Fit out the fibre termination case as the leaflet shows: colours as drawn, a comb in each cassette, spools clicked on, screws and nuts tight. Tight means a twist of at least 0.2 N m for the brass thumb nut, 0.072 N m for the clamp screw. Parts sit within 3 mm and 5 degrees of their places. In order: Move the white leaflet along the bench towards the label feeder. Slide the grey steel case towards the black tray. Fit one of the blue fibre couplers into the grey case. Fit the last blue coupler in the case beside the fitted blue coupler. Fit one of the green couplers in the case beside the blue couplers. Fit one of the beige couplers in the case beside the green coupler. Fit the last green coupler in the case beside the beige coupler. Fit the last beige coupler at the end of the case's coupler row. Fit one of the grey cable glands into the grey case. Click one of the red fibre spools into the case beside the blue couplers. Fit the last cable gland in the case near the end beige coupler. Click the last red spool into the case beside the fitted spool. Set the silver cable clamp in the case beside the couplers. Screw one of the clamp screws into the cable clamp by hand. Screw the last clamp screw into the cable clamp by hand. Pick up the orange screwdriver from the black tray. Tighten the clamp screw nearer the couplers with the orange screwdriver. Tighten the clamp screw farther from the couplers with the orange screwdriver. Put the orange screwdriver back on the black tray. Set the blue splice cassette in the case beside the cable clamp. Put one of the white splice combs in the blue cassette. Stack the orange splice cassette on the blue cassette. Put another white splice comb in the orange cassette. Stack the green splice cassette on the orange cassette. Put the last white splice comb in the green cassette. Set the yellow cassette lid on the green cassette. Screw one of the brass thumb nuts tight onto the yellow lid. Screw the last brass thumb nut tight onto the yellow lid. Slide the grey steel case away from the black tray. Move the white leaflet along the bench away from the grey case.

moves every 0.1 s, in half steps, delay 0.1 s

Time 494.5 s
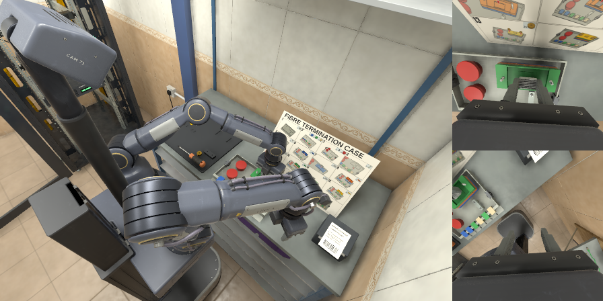C549 R544662317500600501527501404056e473580292 L550706391500600500573500432035e478624408

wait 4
L499500501
L499504504
L500506506
L500508503
L497508500
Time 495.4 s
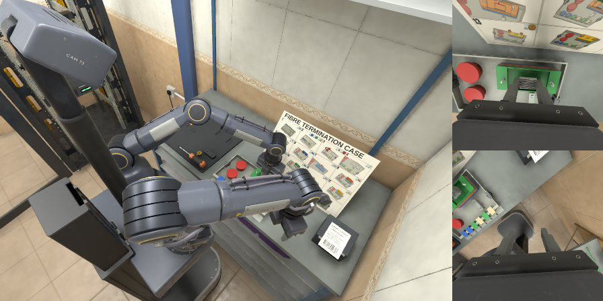C549 R544662317500600501527501404056e473580292 L551707392500600500573500432035e478625408

L496508499
L497508500
L497510500
L497506500
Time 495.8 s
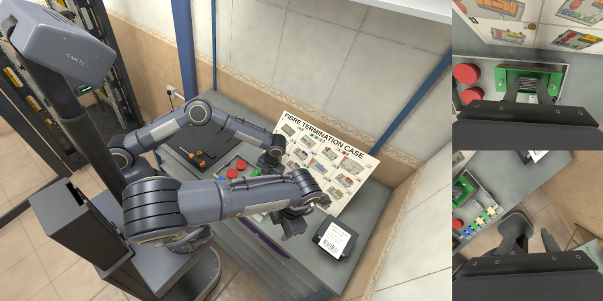C549 R544662317500600501527501404056e473580292 L551709392500600500573500432035e479626408

hold
hold
L497498500500502500510
L497498500500502500509
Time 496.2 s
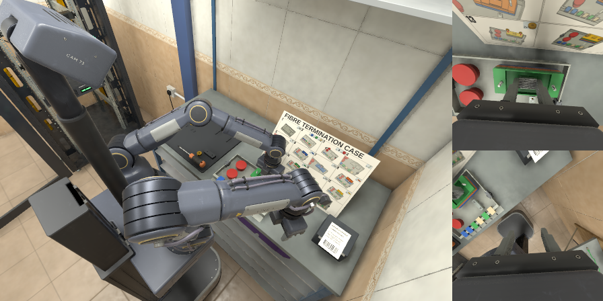C549 R544662317500600501527501404056e473580292 L551710392500600500573500432035e479626408

hold
hold
hold
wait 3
L497474500
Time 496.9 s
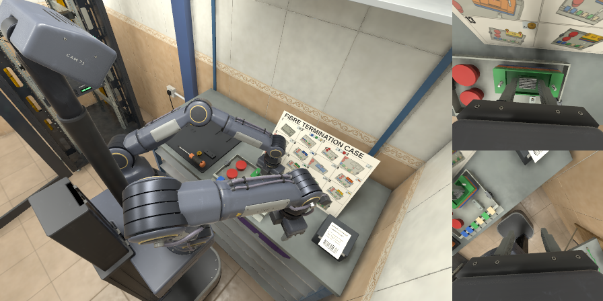C549 R544662317500600501527501404056e473580292 L551710392500600500573500431044e479626408

L494452506500500500496
L473452532500502500500
L447468560500504500500
L434484579500506500500
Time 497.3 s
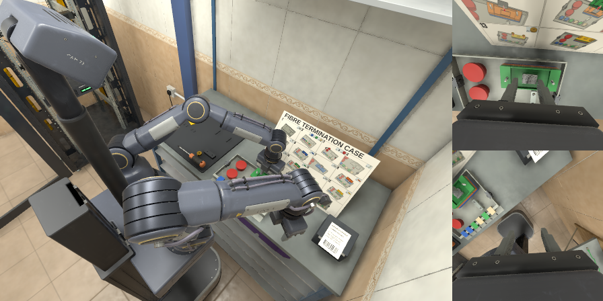C549 R544662317500600501527501404056e473580292 L549703394500600500572500431040e476621410

L430494583499506501500
L428498581499506501500e443470564
L427498586500506500500e440472562
L428498584500506500500e440474556
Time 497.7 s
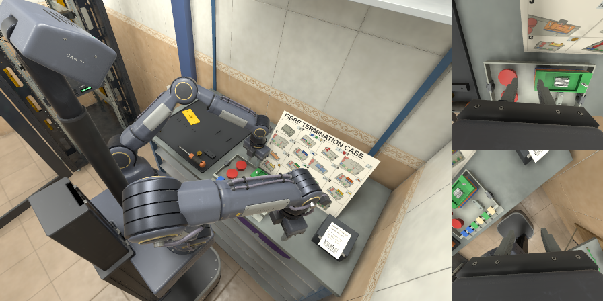C549 R544662317500600501527501404056e473580292 L534702412500600500569500428040e464612424

L428498584500506500500
L428498581500506500500
L428498581500504500500
L430498583500504500500
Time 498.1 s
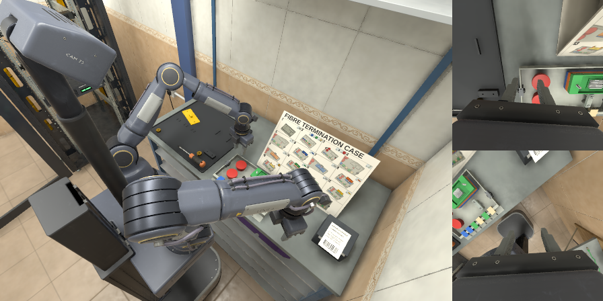C549 R544662317500600501527501404056e473580292 L519702430500600500566500425040e450606435

L430500583499506501500
L431500581499506501500
L428498584501506501500
L427498583501506501500e440498528
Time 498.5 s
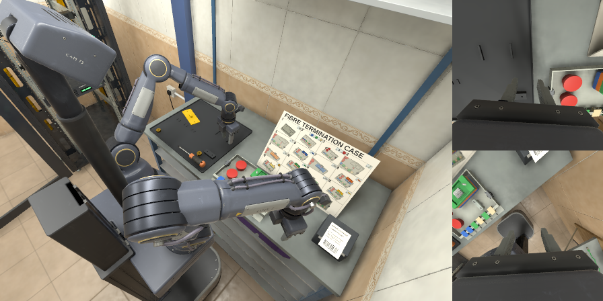C549 R544662317500600501527501404056e473580292 L504702448500600499563499422040e437604442

L428498581500506500500
L430500583500506500500
L431498581500506500500
L430498583500506500500
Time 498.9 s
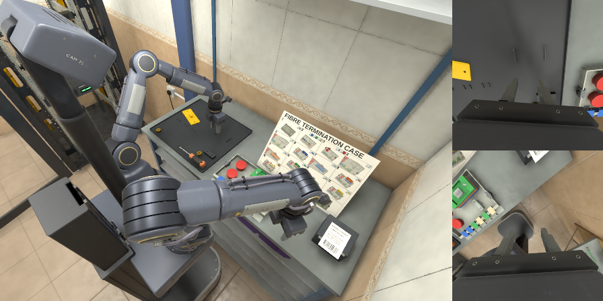C549 R544662317500600501527501404056e473581292 L489702466500600500559500419040e425603448

L430498583500504500500
L431500581500504500500
L430500583500506500500
L431498581500506500500
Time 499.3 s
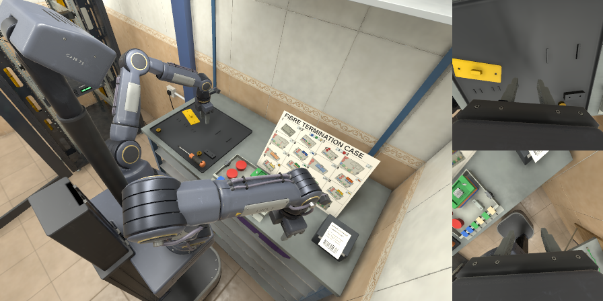C549 R544662317500600501527501404056e473581292 L474702484500600499556499417040e415605451

L431498581503506500500e464520521
L430502580503506500500
L437508573500504500500
L451520556500504500500
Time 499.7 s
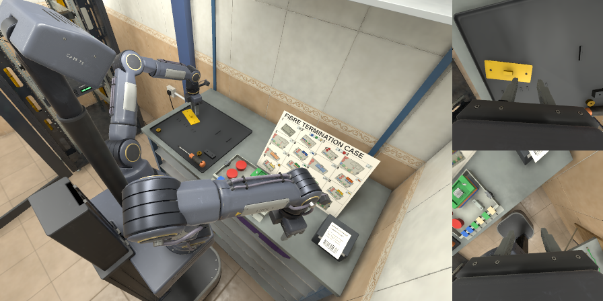C549 R544662317500600501527500404056e473581292 L459702502500600500552500414040e407609455

L467532535
L483538517
L494536506
L500520500
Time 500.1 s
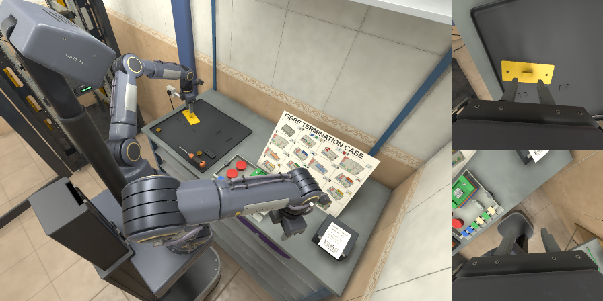C549 R544662317500600501527500404056e473581292 L451708511500600500550500413040e405614459

L499506499
hold
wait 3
L500498497
L501498496
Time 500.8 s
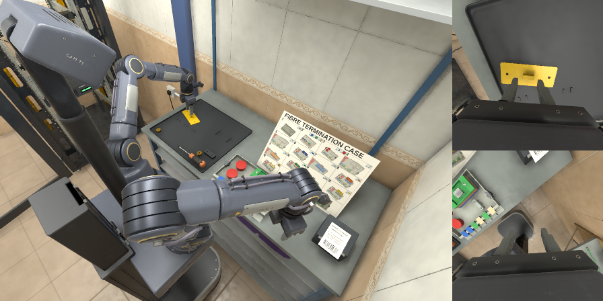C549 R544662317500600500527500404056e473581292 L451711512500600500550500413040e406615460

hold
hold
hold
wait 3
L501516499
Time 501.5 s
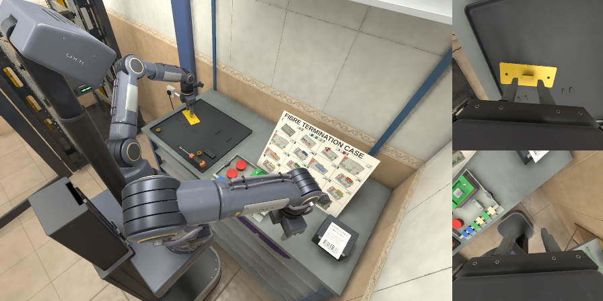C549 R544662317500600500527500404056e473581292 L452711511500600500550500413040e406615460

L501534499
L500540500
L500530500500502500477
L499516499
